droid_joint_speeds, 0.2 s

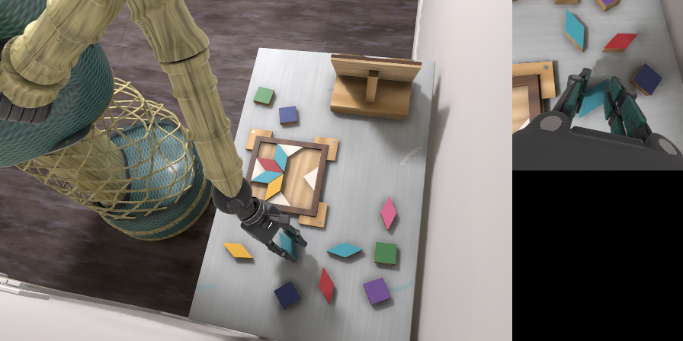R joints 131 8 -43 121 -37 24 -119, 568 -677 39, 36 -43 -83, -77 -64 0, 34. Torso joints 597. Camera 600 -919 1077, -6 41 -91, 96 -24 -17

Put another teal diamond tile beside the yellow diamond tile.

[0.00, 0.01, 0.00, -0.01, -0.01, 0.00, 0.00, 0.79, 0.000]
